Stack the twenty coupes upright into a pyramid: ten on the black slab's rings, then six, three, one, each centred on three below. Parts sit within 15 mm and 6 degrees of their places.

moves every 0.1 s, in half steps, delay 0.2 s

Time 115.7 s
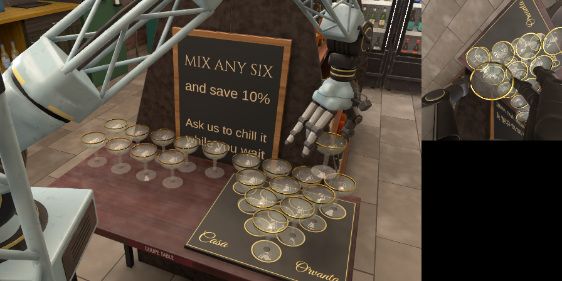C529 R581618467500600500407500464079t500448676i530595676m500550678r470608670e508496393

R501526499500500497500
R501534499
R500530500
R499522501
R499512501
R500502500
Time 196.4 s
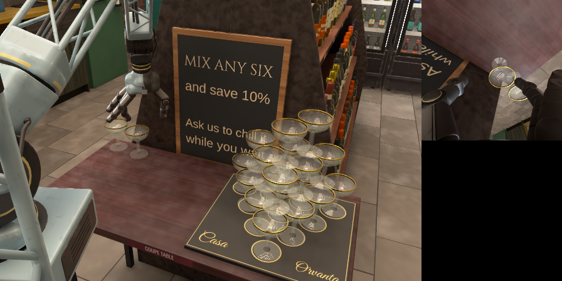C529 R441638546497599514402500482101t500436676i530622659m500561678r470625657e458495446

R467528527
R488514511
R496504504
hold
hold
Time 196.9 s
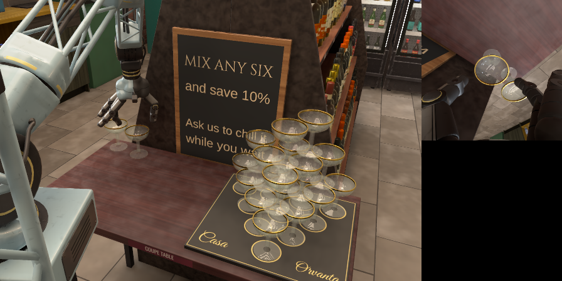C529 R432646555497599513402500481101t500436676i530622659m500561678r470625657e452506456

hold
hold
hold
R503498500
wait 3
R499526499t500502500i500502498m500499500
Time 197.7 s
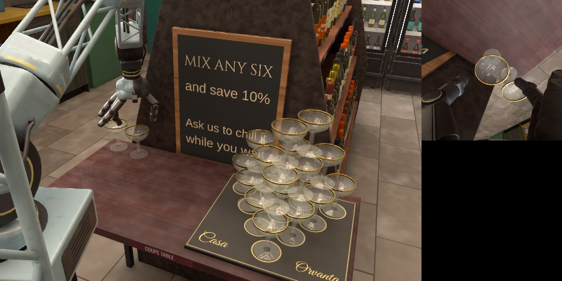C529 R432646555497599514402500481101t500436676i530622659m500561678r470625657e452506456

R497552497m500497500r500499501
R499560499t500506500i500500499m500491500r500496504
R500546500t500501500i500503497m500499500r500501500
R501524499i500505496r500501499
Rt500499500i500505496
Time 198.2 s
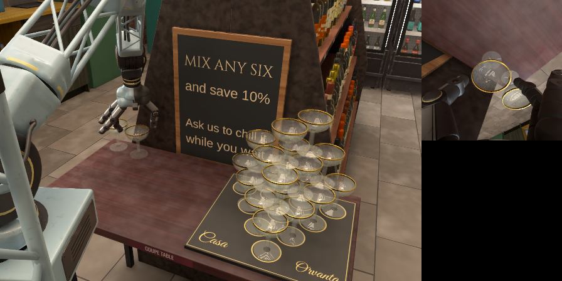C529 R432654554497599513402500481096t500439676i530621661m500557678r470624658e452510459

Ri500505496r500502498
hold
Rt500502500i500501499m500499500r500503497
Rt500505500m500495500
Rt500509500m500492500
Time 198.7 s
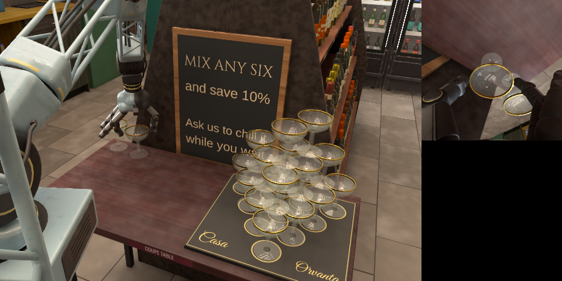C529 R432657554497599514402500481096t500439676i530625657m500558678r470623659e452512460

Rt500511500m500489500
Rm500495500
Rt500496500m500499500
Rt500499500i500497502m500492499r500502498
Rt500504499i500493506m500484498r500498502
Rt500510499i500493506m500481498r500494505
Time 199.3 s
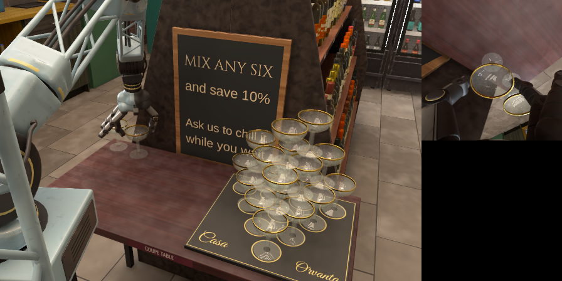C529 R432657554497599514402500481082t500447676i530625657m500552678r470621660e452512460

R500498500i500492506m500485498r500492506
R501484499t500513499i500492506m500482498r500492506
R504464496i500492506m500483498r500494504
R522440486t500512499i500492505r500494504
R541428471500498500500t500510500i500492505r500494504
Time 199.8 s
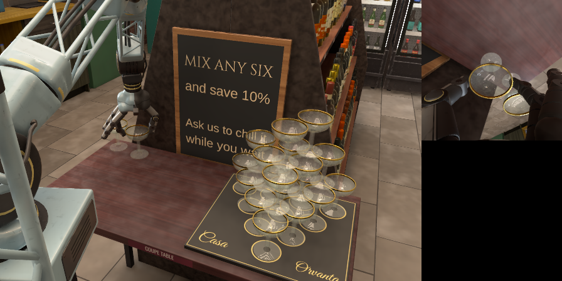C529 R432657554497599513402500481080t500445676i530615665m500548678r470613667e452512460

R563430457500496500500i500492505r500494504
R576438447500494500500i500492505r500496502
R584444443499494501500i500493504m500483498r500498501
R584446443499494501500
R582446442499494499500t500511499r500497501
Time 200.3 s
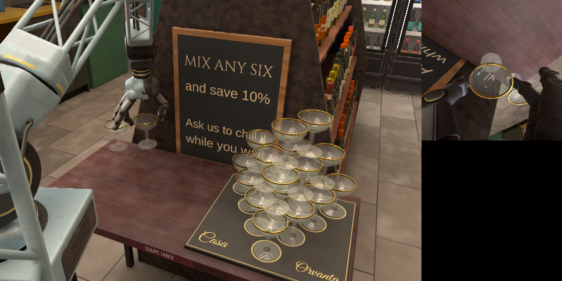C529 R444641546497599514402500478080t500446676i530603673m500549678r470604672e459499448

R581446443499494499500
R582446445i500498501r500497502
R584446443499496501500t500510500r500495502
R584446443499494501500
R581446443500492500500r500498501
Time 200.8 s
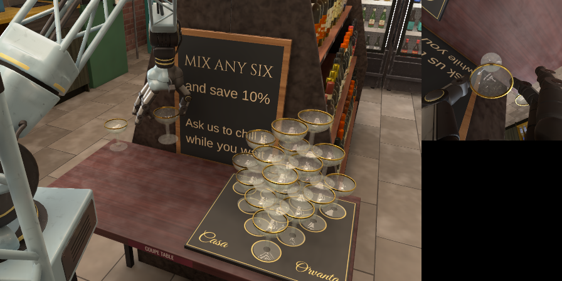C529 R465627531497599514404500473080t500446676i530598675m500549678r470601674e471488431

R582446445500494500500i500499500r500498501
R582446445500494500500
R582446442497494500500
R582446442497494500500t500510499i500498500
R582446445500496500500
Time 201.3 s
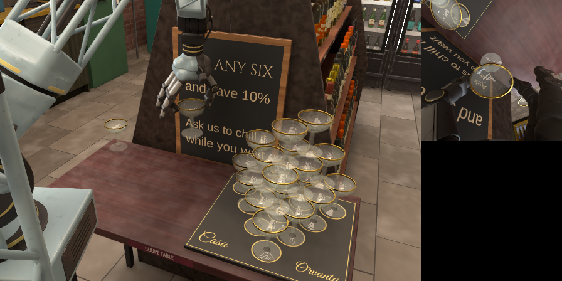C529 R486614517495599514405500467080t500446676i530596676m500549678r470596676e480480412

R582446445500496500500
R581446443500494500500
R582448445500494500500
R585456442499494499500
R588466439497494500500
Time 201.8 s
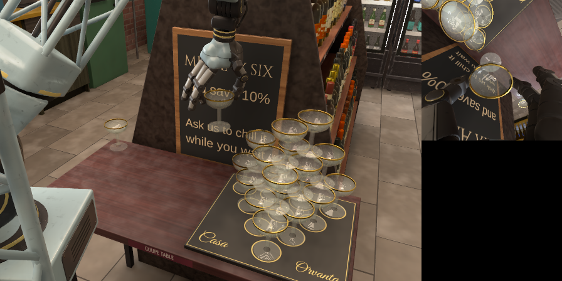C529 R508600502495599513407500463079t500446676i530594676m500548678r470595676e484474395

R590478438499494501500e531508451
R592484438500494500500
R591486437500494500500
R582488442499496499500
R565494455
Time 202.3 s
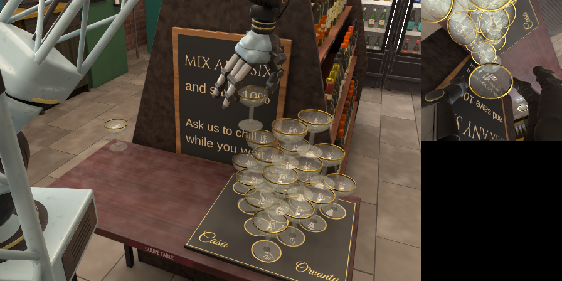C529 R531592486494599513410500457079t500446676i530594676m500548678r470595676e491475382

R541502471
R521502487500500500500
hold
hold
hold
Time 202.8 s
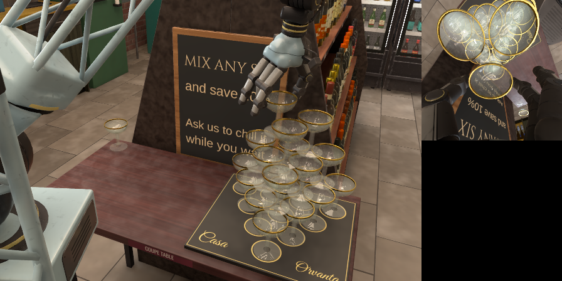C529 R545592476494599512410500456079t500446676i530594676m500548678r470595676e495477376

hold
R496514498497500500500
R493528498496500501500
R494536500
R499532499
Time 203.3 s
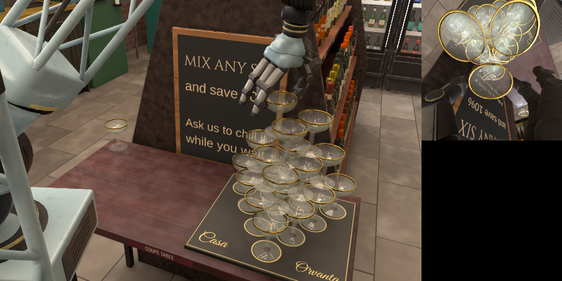C529 R545592476494599512410500455079t500446676i530594676m500548678r470595676e495477377

R500524497
R500514500
hold
hold
hold
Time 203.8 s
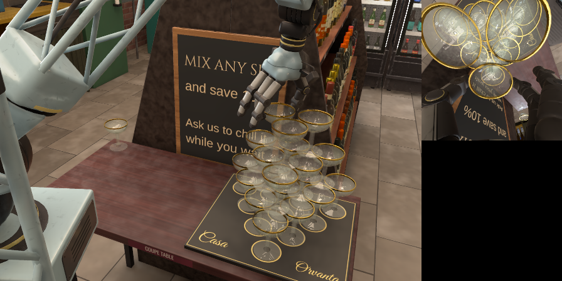C529 R545600476493599511410498455079t500446676i530594676m500548678r470595676e498480379

R500500500t500508500m500488499
Rt500503500m500496500
Rt500499500m500501500
hold
Rt500499500m500501500
Rt500499500
Rt500496501i500502499m500503500r500502499
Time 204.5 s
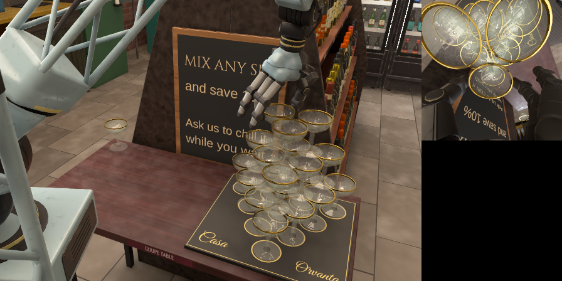C529 R545601476493599511410498455084t500444676i530594676m500551678r470595676e498480379

Rt500488501i500511495m500508500r500511494
Rt500485500i500520489m500510500r500517491
Rt500487499m500511500r500520488
R500498500t500493499i500520486m500504500r500520485
R500484500t500501499
R499464501t500506499
R494436503t500501500m500498500
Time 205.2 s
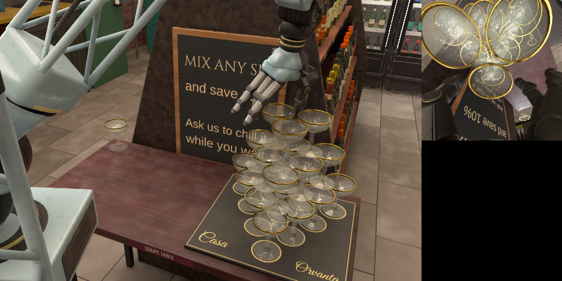C529 R545600476493599511410498455110t500429677i530615664m500562678r470617663e498480379

R488420508t500503500i500499501m500492500r500503497
R462436524500502500500t500503500i500501499m500500499r500504496
R436466542501506501500t500503500m500499500
R418496558501508501500t500504500m500504500r500503497
R412512561501508501500
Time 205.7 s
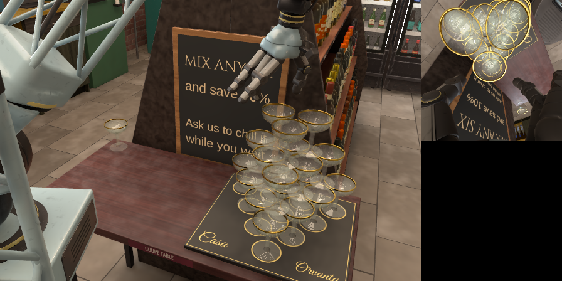C529 R541586478493599511410499456101t500433676i530623658m500557678r470619662e492474378

R411526559503510500500r500503497
R412536558503510500500r500506494
R414540556504510502500r500507494
R415542558504510502500
R416542557506510500500r500504497
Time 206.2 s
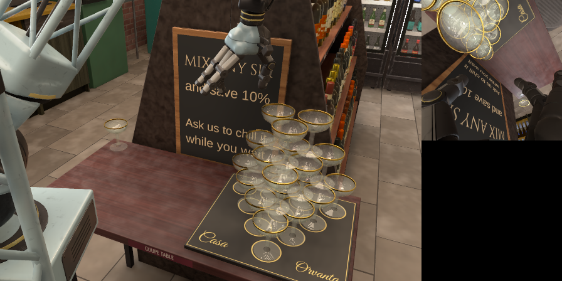C529 R519589493494599513407499464101t500436676i530625657m500561678r470618663e485472387

R415540558504510499500r500503497
R414540556503510500500
R414540556503510500500
R415542555504510502500
R415542555504510502500
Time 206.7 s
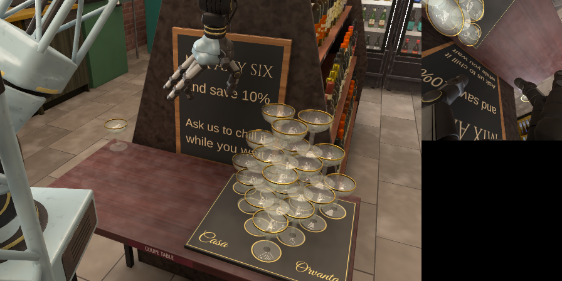C529 R497600508495599516404500473101t500436676i530625657m500561678r470624658e479473400

R416542557504510499500
R415540558504508499500
R412540558504508502500
R415542555504510502500
R416542557504510499500
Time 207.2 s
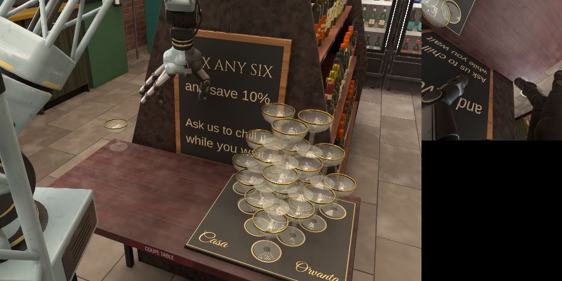C529 R475611523497598519402500482101t500436676i530625657m500561678r470625657e472477415

R414540556504510499500
R414540556503510500500
R416542557504510502500
R414542556506510500500
R414540556504510499500
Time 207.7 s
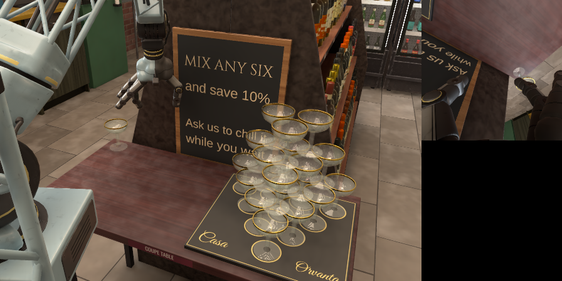C529 R453622538498598522400500491101t500436676i530625657m500561678r470625657e460483432

R414540556504510499500
R416542557504510499500
R416542557506510500500
R414540556504508502500
R417540554503506500500
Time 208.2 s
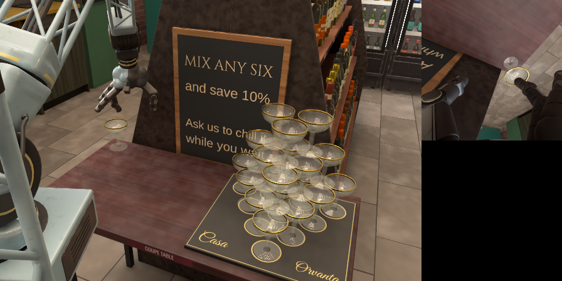C529 R431634553501597525400500501101t500436676i530625657m500561678r470625657e444492448

R424540550503506500500
R443534538
R465526524
R485512511
hold
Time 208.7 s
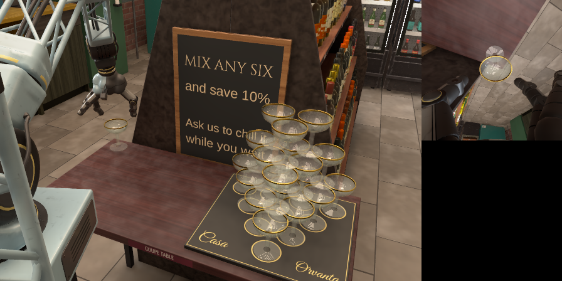C529 R411644566502596526400500507101t500436676i530625657m500561678r470625657e429504460

hold
hold
R503528500t500502500m500499500
R504554499i500499501m500497500r500499501
R504562499t500506500i500496504m500492500r500496504
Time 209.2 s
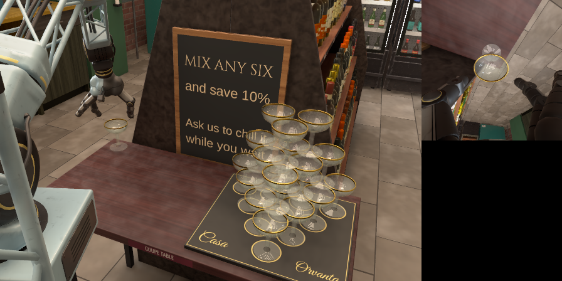C529 R409646567502596527400500507101t500436676i530625657m500561678r470625657e428506461

R501546499t500501500i500501500m500499500r500500501
R500524500i500501499r500501499
Rt500499500
hold
Ri500503497r500503497
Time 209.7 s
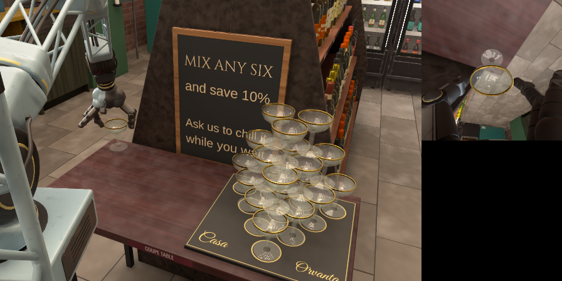C529 R409657567501596527400500506095t500439676i530624658m500557678r470623658e427512465

Rt500502500i500502498m500499500r500502498
Rt500505500m500495500
Rt500509500m500492500
Rt500511500i500503497m500489500r500503497
Rm500495500
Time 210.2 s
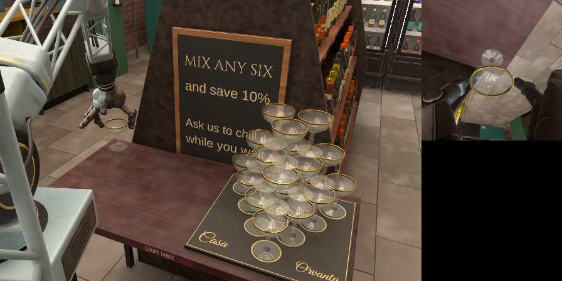C529 R410657567502596527400500506092t500441676i530622660m500556678r470622660e427512465

Rt500499500m500499500
Rt500502499i500502498m500493499r500502498
Rt500507499i500499501m500485498r500499501
Rt500511499i500495504m500480498r500495504
R501496499i500492506m500482498r500493506
R501484499t500513499i500492506m500481498r500492506
R504464496i500492506m500483498r500493505
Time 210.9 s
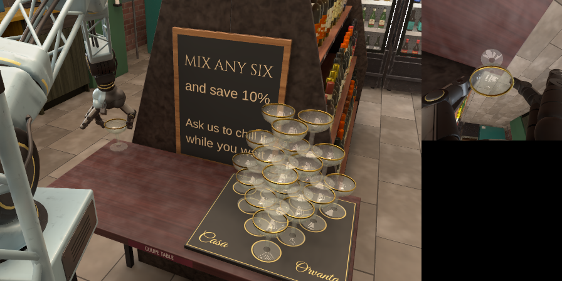C529 R410658567502596527400500506079t500447676i530617663m500549678r470618663e427512465

R521440484t500512499i500492505r500495503
R541426468t500511499i500495503
R562426455r500501499
R574434447i500496502
R579442445
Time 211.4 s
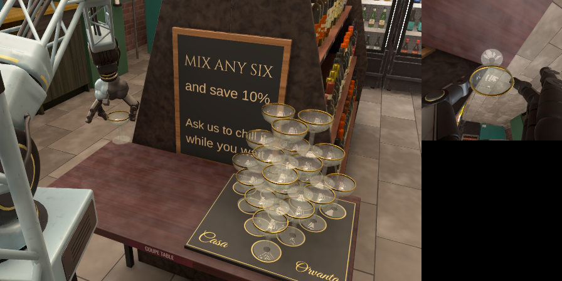C529 R415645563502596527400500506079t500447676i530606671m500549678r470604673e430504460

R581442443i500495503
R579442442i500495502m500483498
R579442442
R582444442
R581442443i500496502
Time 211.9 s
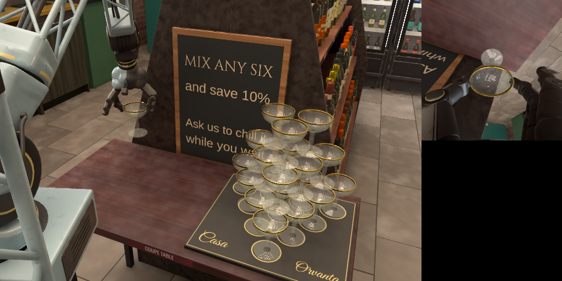C529 R436631548502596528400500506079t500447676i530600674m500549678r470603673e443488445

R581442443
R581442443
R581444443e545466427
R581442443e542468427
R581442443500500500500
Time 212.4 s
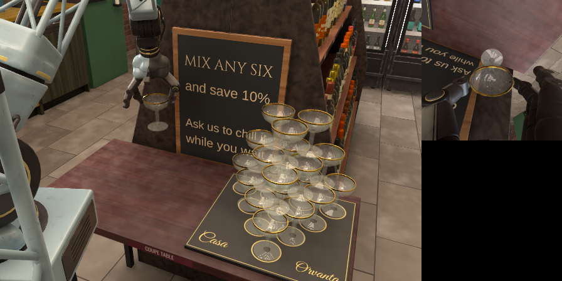C529 R456616534502596528400500506079t500447676i530595676m500549678r470603673e455476427

R579442442
R579444442
R581442443
R581444443
R579444442
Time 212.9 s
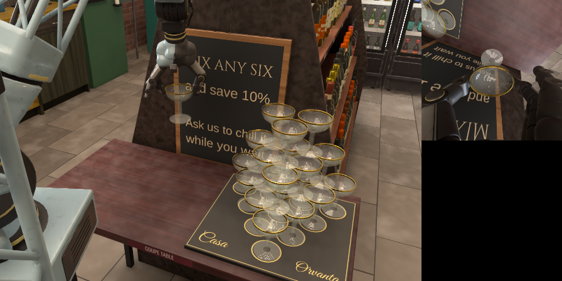C529 R477602519501596528400500506079t500447676i530595676m500549678r470603674e464468408

R578442443
R579442442
R581442443
R579444445
R581444443
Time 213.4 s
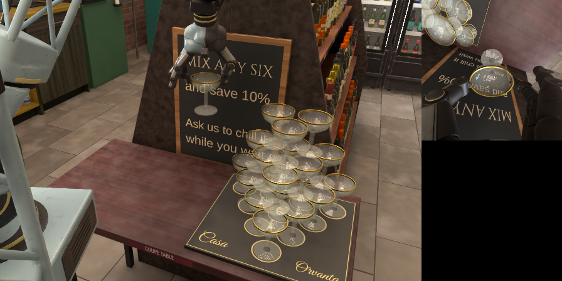C529 R498587504501596528400500506079t500447676i530595676m500549678r470603674e467462391

R578442443
R579444442
R581446443
R584454441
R587464438
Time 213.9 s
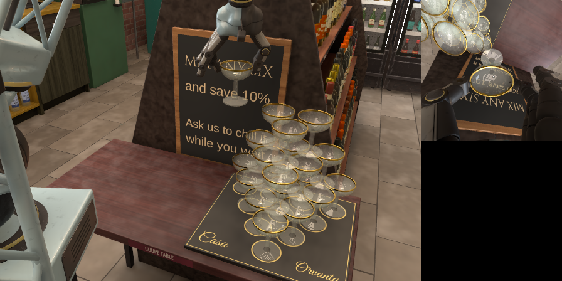C529 R519573489501596528400499506079t500447676i530595676m500549678r470603674e467459378

R588474437
R588482437
R588486437
R582488439
R563494454
